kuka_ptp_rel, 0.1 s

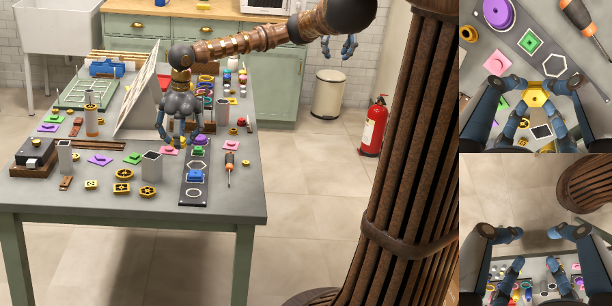R joints 68 79 -88 129 83 -98 -30, 525 -302 307, 0 0 -100, 0 100 0, 69, tips 0 -45 179, 44 0 179, 0 44 179, -44 0 179. L joints -39 71 107 112 -65 -82 -30, 556 398 104, 0 0 -100, -66 -75 0, 45, tips 0 31 179, 33 -1 179, 0 -33 179, -32 0 179. Torso joints 524. Base. Camera -680 1238 872, 67 -57 -48, -62 -78 6

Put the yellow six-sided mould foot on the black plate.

R: PTP_REL {A1 -0.02, A2 0.04, A3 0.08, A4 0.00, A5 0.08, A6 -0.03, A7 0.01}
R: GRIP(69.0)
L: PTP_REL {A1 -0.23, A2 0.75, A3 0.75, A4 0.58, A5 -0.40, A6 0.57, A7 3.86}
L: GRIP(29.9)
